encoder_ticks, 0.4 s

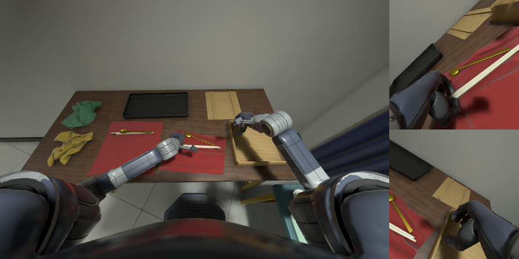R joints 77 42 -89 116 33 -73 34, 455 -212 132, 0 15 -99, 100 -1 0, 39, tips 15 20 125, 21 74 125, 4 74 125, -13 75 122, -27 76 110. L joints 59 32 -112 103 0 -67 56, 418 73 5, -1 -2 -100, -99 12 1, 4, tips 18 -33 107, 18 -58 109, 6 -45 62, -10 -43 56, -22 -42 51. Torso joints 646. Base. Head 0 57. Camera 103 -1 673, 54 0 -84, 0 -100 0
2921,2529,1032,3365,2420,1213,2431,39,15,20,125,21,74,125,4,74,125,-13,75,122,-27,76,110,2719,2412,775,3222,2052,1291,2689,4,18,-33,107,18,-58,109,6,-45,62,-10,-43,56,-22,-42,51,646,0,0,2048,2049,2699

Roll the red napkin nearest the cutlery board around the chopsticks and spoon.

2921,2529,1032,3365,2419,1213,2431,39,15,20,125,21,73,125,4,73,125,-13,75,122,-27,76,110,2722,2411,770,3220,2051,1295,2691,0,18,-37,104,19,-53,105,6,-45,62,-10,-42,56,-21,-41,52,646,0,0,2048,2049,2699
